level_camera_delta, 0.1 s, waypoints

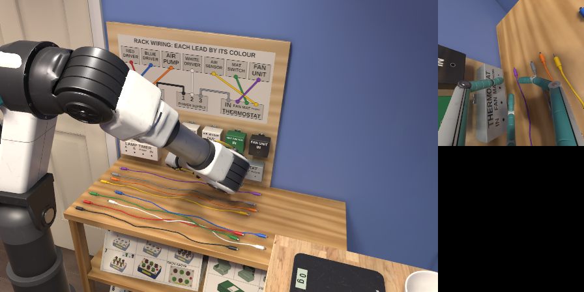R 116 791 1131, 69 67 26, -63 74 -24, 40, tips 0 -26 199, 23 13 199, -23 14 200. Base. Camera 1629, 2 50 87, 100 -4 0

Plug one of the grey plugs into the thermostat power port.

R543565520500500500484t500509500i494497500m507495499 B500500500
